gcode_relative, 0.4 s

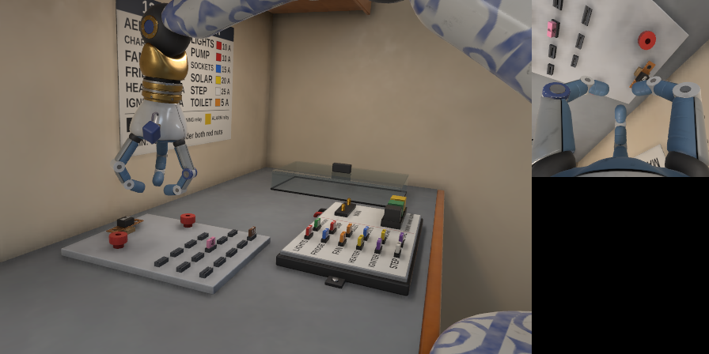R 679 59 87, 12 1 -99, 95 29 12, 36, tips 0 -26 132, 23 13 132, -22 13 133. Base. Camera 145 435 254, 61 -76 -21, -77 -63 5

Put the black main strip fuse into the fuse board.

G91 G1 X39.0 Y21.7 Z-14.0 A0.1 B-0.9 C-0.2 S35.7
